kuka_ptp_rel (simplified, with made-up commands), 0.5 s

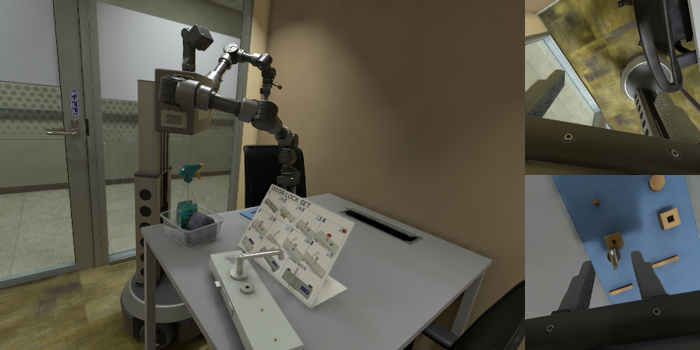R joints 83 1 -121 64 -65 -6 27, 604 -126 863, 16 -18 -97, -78 -63 -1, 45. L joints -15 138 18 106 -70 43 129, 426 469 1283, 0 0 -100, 0 -100 0, 110. Torso joints 831. Base. Camera 470 -1385 1313, -1 97 -26, 99 4 10

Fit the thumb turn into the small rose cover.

R: PTP_REL {A1 -0.96, A2 -0.83, A3 -0.39, A4 -1.89, A5 0.55, A6 0.16, A7 -0.70}
R: GRIP(22.3)
L: PTP_REL {A1 -0.05, A2 -0.02, A3 -0.08, A4 -0.14, A5 0.00, A6 0.01, A7 -0.16}
